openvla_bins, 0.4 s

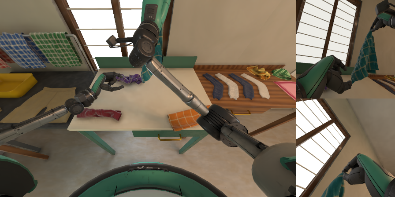R 28 -312 352, 29 -56 78, 6 -80 -60, 0, tips 14 41 125, 18 52 126, 6 45 63, -10 43 56, -22 41 51. L -137 -84 498, 85 -5 53, 12 99 -9, 21, tips 15 -22 124, 15 -72 125, 6 -44 74, -10 -40 66, -22 -39 59. Base. Head 0 48. Camera 1393, 0 -64 -77

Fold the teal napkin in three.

123 124 128 151 135 128 0 128 128 128 128 128 128 128 128 128 128 128 128 128 128 128 127 136 122 110 132 74 56 128 128 128 128 128 128 128 128 128 128 128 128 128 128 128 128 128 128 128 128
